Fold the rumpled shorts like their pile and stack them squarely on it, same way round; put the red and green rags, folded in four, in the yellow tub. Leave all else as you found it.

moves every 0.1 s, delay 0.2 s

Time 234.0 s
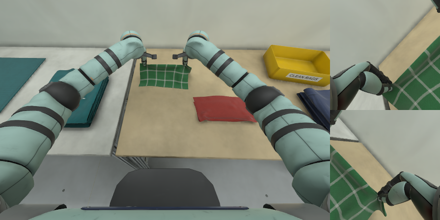C558 R527607389500599512500488599000t513532605i518540605m503540605e575577304 L474607390500599512501512401000t513468605i518459605m503460604e425573304 E500552

R499486491503500500500 L498486491502500500500
R499486491503500500500 L499486491502500500500
R499486491502500500500 L498486491503500500500
R499486490502500500500 L498486490
R498487489502500500500 L498487489502500500500
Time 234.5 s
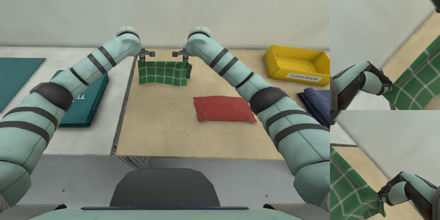C558 R526600385500599517500483599000t513532605i518540605m503540605e578577303 L474600386500599517500517401000t513468605i518459605m503460604e420573303 E500552

R499488489502500500500 L498488490502500500500
R499489490502500500500 L498489491502500500500
R499492493 L498491492
R500494495501500500500 L499494494501500500500
R500496497
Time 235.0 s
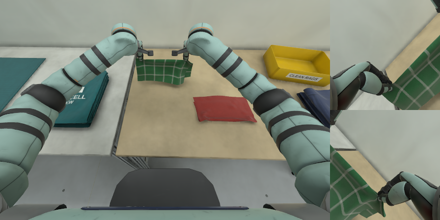C558 R525594381500598520500480598000t513532605i518540605m503540605e580578302 L473594381500598520500520402000t513468605i518459605m503460604e417573302 E500552

R500498498
hold
hold
hold
hold
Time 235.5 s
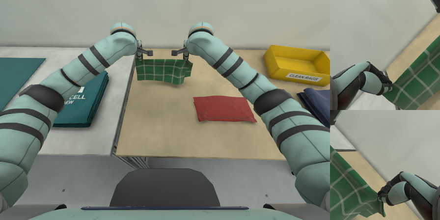C558 R525594380500598521500479598000t513532605i518540605m503540605e580578302 L473594381500598521500521402000t513468605i518459605m503460604e416573302 E500552

hold
hold
hold
hold
hold
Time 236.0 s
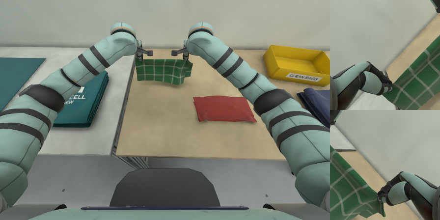C558 R525594380500598521500479598000t513532605i518540605m503540605e580578302 L473594381500598521500521402000t513468605i518459605m503460604e416573302 E500552

hold
hold
hold
R501500498 L500500498
R501502498501500500500 L500502497501500500500
R501505497502500500500 L499504497502500500500
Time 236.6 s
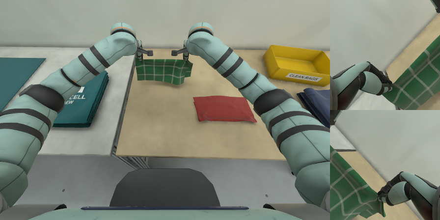C558 R525594380500598521500479598000t513532605i518540605m503540605e580578302 L473594381500598521500521402000t513468605i518459605m503460604e416573302 E500552

R501507496503500500500 L499506496503500500500
R501508495503500500500 L500508495503500500500
R500509494503500500500 L499509494503500500500e496505496
R501509494504500500500 L499509494504500500500
R501509493504500500500 L499509494504500500500
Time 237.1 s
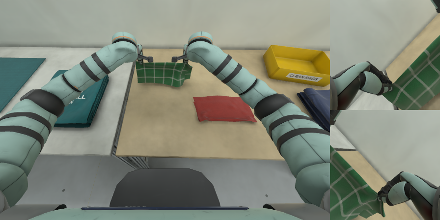C558 R525599379500597526500474597000t513532605i518540605m503540605e582582299 L473599379500597525500525403000t513468605i518459605m503460604e414576300 E500552

R501509493504500500500 L499509493504500500500
R501508493504500499500 L499508493504500500500
R501508492504500499500e505505496 L500508492504500500500
R501508492503500500500 L500507491504500500500
R501508491503500500500 L500508491503500500500
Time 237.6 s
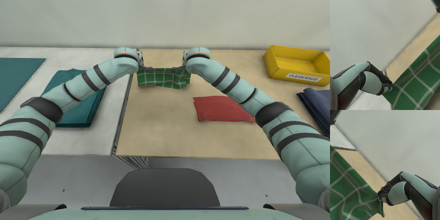C558 R525604376500594533500467594000t513532605i518540605m503540605e585586296 L473604376501594533500533406000t513468605i518459605m503460604e412581296 E500552

R501507490504500500500 L499508490503500500500
R501508489504500500500 L499508489504500501500
R501508489504500500500 L500508489504500501500
R501509488504500500500 L500508488504500500500
R501509487504500500500 L500509486504500500500
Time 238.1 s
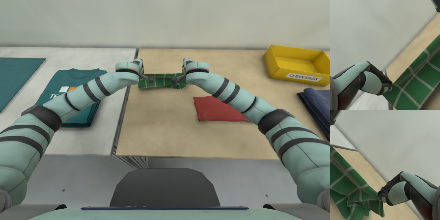C558 R525609371500592539500461592000t513532605i518540605m503540605e588591292 L473609371500592539500539408000t513468605i518459605m503460604e410587292 E500552

R501509486504500500500 L499509486504500500500e495507491
R501509485503501500500 L499509486504500500500e494507491
R501509485503501500500 L499509485504500500500e495509491
R501510485504500500500 L500509485504500500500
R501510486504500500500 L500510485503500500500
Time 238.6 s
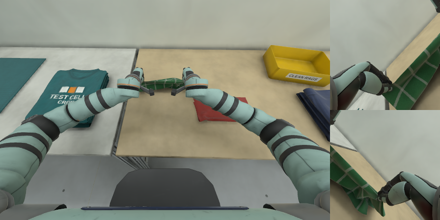C558 R525615364500589545500455589000t513532605i518540605m503539605e590597286 L472615364500589546500546411000t513468605i518459605m503460604e407592287 E500552

R501510485503500500500 L499510485503500500500
R500510485503500499500e504506491 L499509485504500500500
R500510485504500500500e504505491 L499510485504500501500
R501510485503500500500 L500510485503500500500
R501509485503500500500 L500509485503500500500
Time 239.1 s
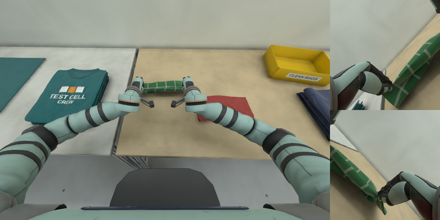C558 R525621357500586551500449586000t513532605i518540605m503539605e592602280 L473621357500586551500551414000t513468605i518459605m503460604e405597281 E500552

R501509485503500500500 L499508485503500500500
R501507485 L499507485
R500506485502500500500 L499507485502500501500e498505492
R500507485 L500506485e498504493
R501506485502500500500 L500505485502500500500e498505492
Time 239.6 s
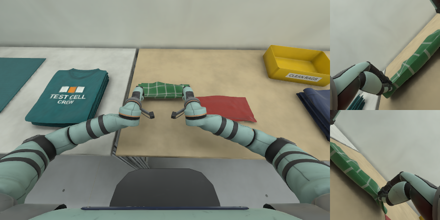C558 R525626349500583555500445583000t513532605i518540605m503539605e594606273 L473626349500584555500555416000t513468605i518459605m503460604e403602275 E500552

R501505485 L499505486e498505491
R501504487 L499504487e498504492
R501503488501501499500 L500503488501500500500e499504493
R500501491 L500502491e499503495
R500501493501500500500 L499501493e499502497
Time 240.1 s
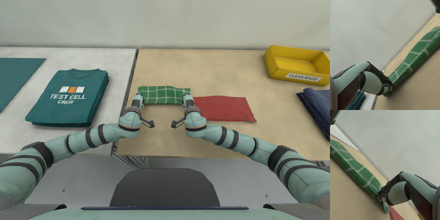C558 R526629342500582557500443582000t513533605i518540605m503539605e595609268 L473629342501582557500557418000t513468605i518459605m503460604e402605270 E500552

Le500501498
hold
hold
hold
R500499497 L499499497
R500499495 L499499495
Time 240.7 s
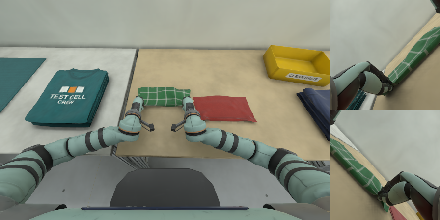C558 R525630340500582558500442582000t513533605i518540605m503539605e595610267 L473630341500582557500557418000t513468605i518459605m503460604e402605269 E500552

R499498493499500500500 L498498493
R499498491 L497498491
R499499489499500500500 L497499489499500500500
R498499488e500502497 L497499489
R498498488499500500500 L497498488499499500500e496499496
